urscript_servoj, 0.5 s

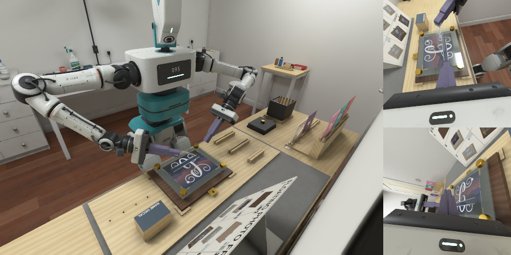R joints 0 96 -43 129 59 26 -95, 412 -210 143, 66 72 -20, -1 -26 -97, 0. L joints 76 42 -85 112 -81 49 -29, 404 -25 117, -2 -70 -71, -100 3 0, 0. Torso joints 341. Base. Camera 864 -563 626, -61 58 -53, 68 74 3
servoj([-0.0086, 1.6832, -0.7523, 2.2530, 1.0263, 0.4451, -1.6609]) # right
rq_move(255) # right
servoj([1.3318, 0.7245, -1.4850, 1.9577, -1.4181, 0.8564, -0.5025]) # left
rq_move(255) # left
set_torso([0.341])
set_base([0.000, 0.000, 0.0000])

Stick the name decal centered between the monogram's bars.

servoj([-0.0315, 1.5319, -0.8141, 2.1937, 0.9760, 0.4092, -1.7666]) # right
servoj([1.3316, 0.7254, -1.4850, 1.9584, -1.4186, 0.8559, -0.5024]) # left
set_base([0.000, 0.000, -0.0003])
